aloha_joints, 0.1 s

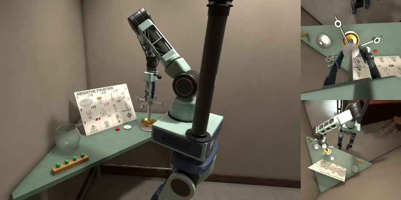R joints -3 45 -56 107 47 54 106, 403 -296 237, 0 0 -100, 3 100 0, 61. Torso joints 411. Base. Camera -226 707 658, 50 -80 -35, -84 -54 5
[-0.046, 0.792, -0.970, 1.865, 0.819, 0.940, 1.858, 0.44, 0.411, 0.000, 0.000, 0.000]

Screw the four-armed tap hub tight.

[-0.044, 0.791, -0.969, 1.867, 0.818, 0.939, 1.856, 0.55, 0.411, 0.000, 0.000, 0.000]
